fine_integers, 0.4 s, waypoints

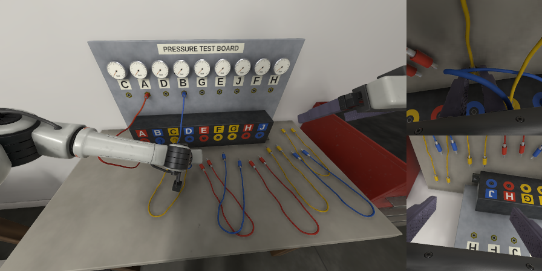R 441 -369 274, 64 0 -77, 0 100 0, 128. L 539 40 17, 64 -2 -77, 2 100 0, 20. Base. Head -4 42. Camera 153 -6 486, 74 -5 -67, -7 -100 0
44100,-36863,27372,-29,24444,-36,12800,53895,3952,1694,278,24507,-144,2006,0,0,0,-691,7330

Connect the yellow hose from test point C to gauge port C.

44070,-36872,27351,-26,24460,-42,12800,53782,3852,2298,387,24471,-128,20,0,-5,-3,-708,7329
